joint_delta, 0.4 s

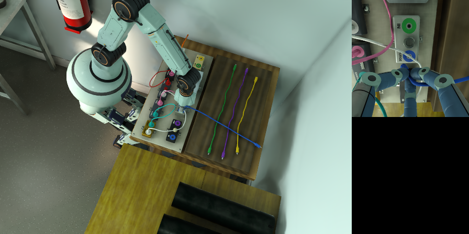R joints 17 4 118 5 47 10, 361 -109 892, 1 1 -100, 86 -51 0, 4, tips 0 -12 145, 8 4 147, -7 4 147. Torso joints 156. Base. Camera 441 -784 2196, -7 43 -90, 95 31 8

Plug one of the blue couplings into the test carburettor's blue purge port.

R500500500500500500496t500507501i499500499m501499499 B500500500
